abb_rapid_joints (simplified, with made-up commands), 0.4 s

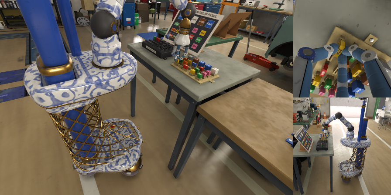R joints -36 44 -60 112 48 54 -50, 477 -74 898, -1 0 -100, 100 0 -1, 3, tips 0 -16 146, 5 4 145, -5 4 145. Torso joints 534. Base. Camera -145 -663 1254, 44 63 -63, 85 -53 7
MoveAbsJ [-35.6,44.2,-60.2,112.4,48.2,53.6,-49.7], v10, fine, tool0;
g_MoveTo 2.5;
Set_thumb [0.0,-15.6,145.6];
Set_index [4.8,3.6,145.4];
Set_middle [-5.0,3.6,145.2];
Set_torso [533.9];
Set_base [0.0,0.0,0.0];

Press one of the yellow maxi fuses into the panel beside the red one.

MoveAbsJ [-40.2,40.5,-65.7,110.1,43.0,59.3,-45.0], v150, fine, tool0;
g_MoveTo 29.8;
Set_thumb [0.0,10.4,129.2];
Set_index [-25.6,-14.8,115.7];
Set_middle [24.5,-14.4,116.7];
Set_base [0.0,0.1,0.0];
